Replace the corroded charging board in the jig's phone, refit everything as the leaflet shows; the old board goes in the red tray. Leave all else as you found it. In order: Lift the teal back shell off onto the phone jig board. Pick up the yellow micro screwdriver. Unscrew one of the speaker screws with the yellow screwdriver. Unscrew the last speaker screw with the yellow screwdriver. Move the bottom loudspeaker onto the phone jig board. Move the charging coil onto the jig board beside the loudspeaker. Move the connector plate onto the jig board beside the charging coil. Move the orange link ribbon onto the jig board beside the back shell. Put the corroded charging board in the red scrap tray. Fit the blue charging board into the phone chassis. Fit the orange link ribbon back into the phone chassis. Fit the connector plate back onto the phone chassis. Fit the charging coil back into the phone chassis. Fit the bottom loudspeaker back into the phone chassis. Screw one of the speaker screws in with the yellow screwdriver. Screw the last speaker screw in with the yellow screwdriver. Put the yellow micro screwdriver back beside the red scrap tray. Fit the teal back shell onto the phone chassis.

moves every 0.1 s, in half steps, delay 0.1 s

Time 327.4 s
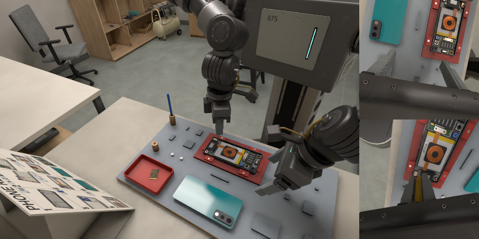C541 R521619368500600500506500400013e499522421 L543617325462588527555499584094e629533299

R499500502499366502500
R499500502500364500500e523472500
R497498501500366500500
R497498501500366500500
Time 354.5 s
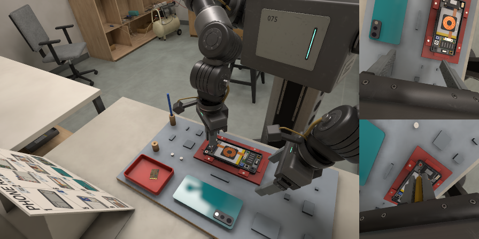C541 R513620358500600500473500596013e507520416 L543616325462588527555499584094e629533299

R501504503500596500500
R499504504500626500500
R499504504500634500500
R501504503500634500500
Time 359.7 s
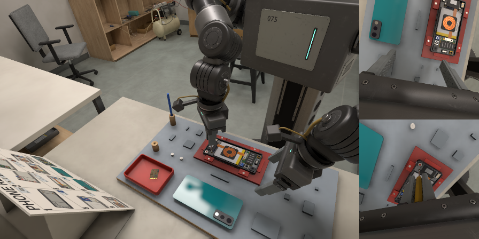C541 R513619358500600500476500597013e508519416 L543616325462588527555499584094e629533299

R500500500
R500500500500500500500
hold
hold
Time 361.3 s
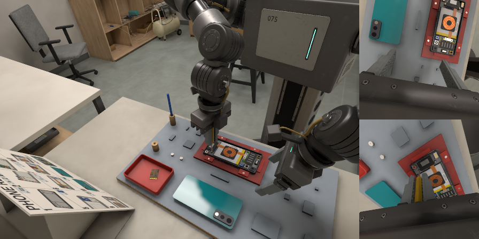C541 R514620359500600500584500554013e501527416 L543616325462588527555499584094e629533299

R504504501500636500500
R504504501500636500500e491522497
R504504501501636498500e497510497
R503504499501636498500e501502498
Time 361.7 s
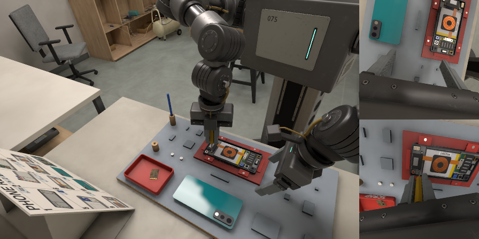C541 R514620359499600499595500469013e498532416 L543616325462588527555499584094e629533299

R503504499501636498500e499508496
R503504499501636498500e501506496
R503504499501636498500e501504496
R503504499501636498500e501504498
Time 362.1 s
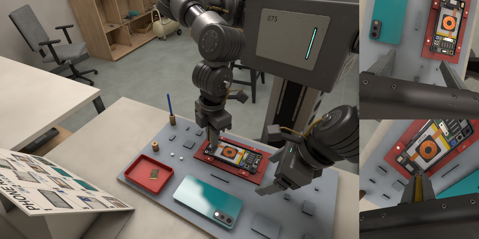C541 R514620359500600499535499406013e498533416 L543617325462588527555499584094e629533299

R503504499501634498500e504502495
R501504498501636498500e501504498
R501504498501636498500e503502497
R501504498501636498500e501504496
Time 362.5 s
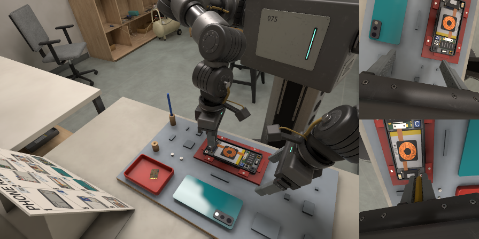C541 R514620358500600499449499414013e498532415 L543616325462588527555499584094e629533299

R501504498501634498500e499506497
R499504497501636498500e501504496
R498504499501636498500e498506499
R498502499500626500500e497502503
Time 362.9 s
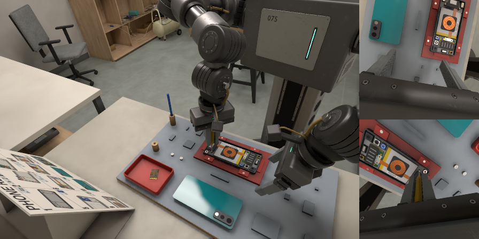C541 R514620358500600500401500486013e498533415 L543617325462588527555499584094e629533299

R500498500500586500500
R500492500500532500500
R503492499498460499500e508480503
R502494501498406499500e511472504
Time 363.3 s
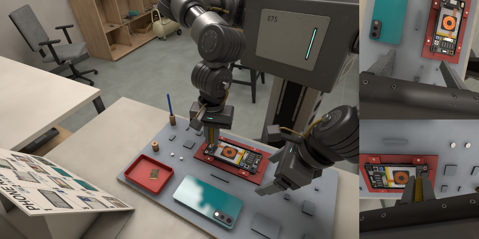C541 R514619358500600500405500530013e498533415 L543617325462588527555498584094e629533299

R504498501500374500500
R504498501500366500500
R504500501500366500500
R501500503500366500500
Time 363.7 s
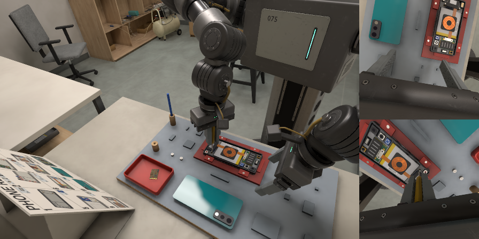C541 R515619358500600500412500452013e501528415 L543616325462588527555498584094e629533299

R501500504499366502500
R501498504500366500500e523468502
R501498503500366500500
R499498502498368499500e512482502
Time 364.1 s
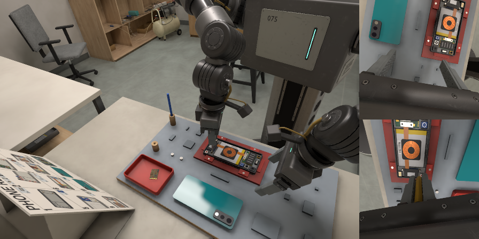C541 R515619358500600500482500402013e505523416 L543616325462588527555498584094e629533299

R499500504498368499500e499496504
R497500503498366499500e494502504
R497500503500366500500e499498502
R497500501499366502500e500500500
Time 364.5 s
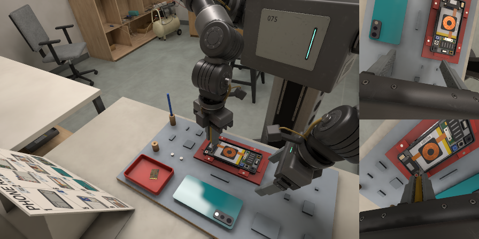C541 R515619359500600500565500424013e506520416 L543617325462588527555499584094e629533299

R497500501499366502500e497500501
R497500501500366500500e499500502
R497500501500366500500e499500502
R498500499500366500500e497500501
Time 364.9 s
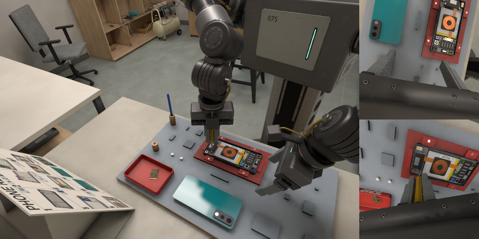C541 R514619359500600500600500502013e506520416 L543617325462588527555498584094e629533299

R498498499498364499500e496502501
R496498499500366500500e500500500
R498500499500366500500e498504499
R499500497500366500500e503500497
